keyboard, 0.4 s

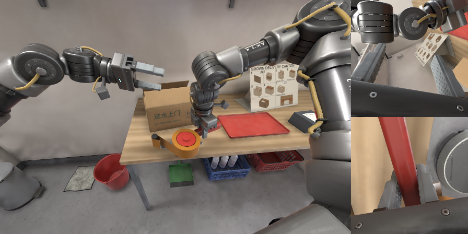R 118 381 376, 12 99 6, 42 1 -91, 22. L -52 139 362, 97 22 6, -22 81 54, 68. Base. Head -17 38. Camera 490, 0 61 79, 100 0 0

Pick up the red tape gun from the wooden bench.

R> x22 L> a1 B 25 1 5.5
